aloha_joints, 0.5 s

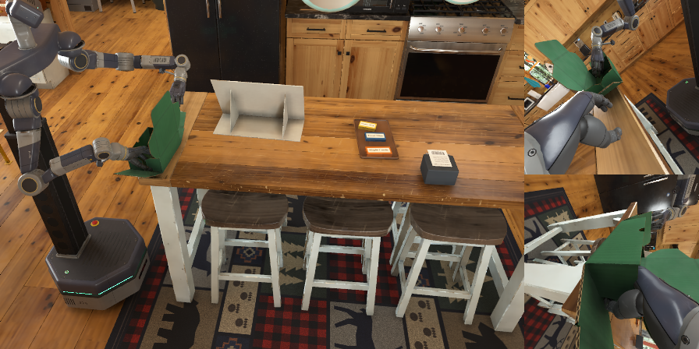R joints 77 23 -90 108 47 -58 -84, 483 -120 17, 66 -5 -75, 6 100 -2, 18, tips 18 44 123, 20 57 122, 4 99 126, -12 99 122, -27 99 105. L joints 60 67 -76 59 112 -95 -96, 477 308 57, -2 -21 -98, 6 98 -21, 49, tips 18 -34 125, 21 -98 125, 4 -98 125, -10 -40 66, -22 -39 60. Torso joints 656. Base. Camera 1146 -1553 1170, -10 78 -62, 99 11 -2
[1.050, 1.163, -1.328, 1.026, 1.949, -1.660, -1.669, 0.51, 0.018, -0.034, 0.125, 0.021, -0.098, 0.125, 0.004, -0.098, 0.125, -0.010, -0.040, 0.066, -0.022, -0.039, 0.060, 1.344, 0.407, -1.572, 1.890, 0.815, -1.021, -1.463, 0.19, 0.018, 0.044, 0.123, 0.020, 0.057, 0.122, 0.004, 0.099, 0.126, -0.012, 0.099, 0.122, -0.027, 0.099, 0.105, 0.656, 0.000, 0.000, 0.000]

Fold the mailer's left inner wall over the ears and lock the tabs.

[0.945, 1.078, -1.257, 0.886, 2.046, -1.713, -1.752, 0.50, 0.019, -0.034, 0.125, 0.021, -0.098, 0.125, 0.004, -0.099, 0.125, -0.010, -0.040, 0.066, -0.021, -0.039, 0.060, 1.356, 0.400, -1.591, 1.877, 0.812, -1.009, -1.483, 0.04, 0.022, 0.068, 0.111, 0.020, 0.041, 0.113, 0.004, 0.098, 0.125, -0.012, 0.099, 0.122, -0.027, 0.099, 0.105, 0.655, 0.000, 0.000, 0.000]
